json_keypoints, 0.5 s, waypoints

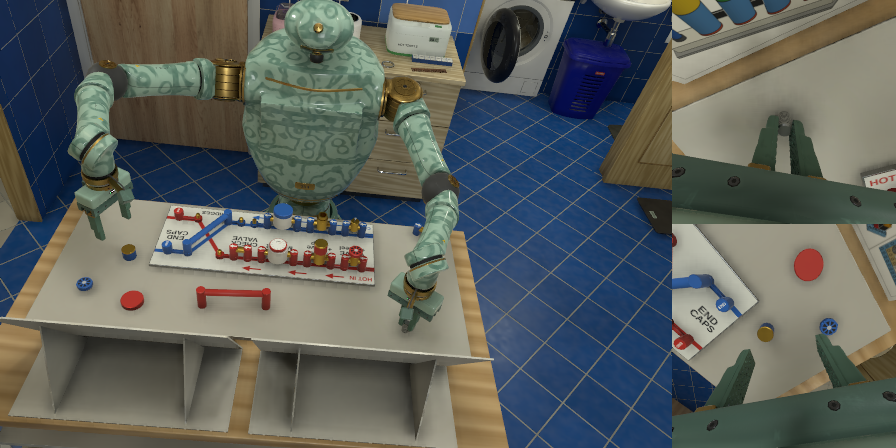R 559 -408 173, -1 1 -100, 91 -42 -1, 69. L 657 273 44, -1 1 -100, -57 -82 -1, 14. Base. Camera 1419 24 1045, -73 5 -68, -3 99 11
{"right": {"points": [559.4, -409.6, 292.6, 518.4, -389.9, 173.0, 599.3, -426.9, 172.2]}, "left": {"points": [657.6, 271.1, 164.5, 646.9, 258.8, 44.4, 666.3, 286.8, 44.6]}, "base": [0.0, 0.0, 0.000]}

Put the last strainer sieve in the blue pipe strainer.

{"right": {"points": [559.5, -409.7, 292.6, 518.4, -390.0, 173.0, 599.3, -427.0, 172.2]}, "left": {"points": [640.5, 258.6, 205.6, 635.0, 251.6, 85.5, 645.6, 268.8, 85.8]}, "base": [0.0, 0.1, 0.000]}
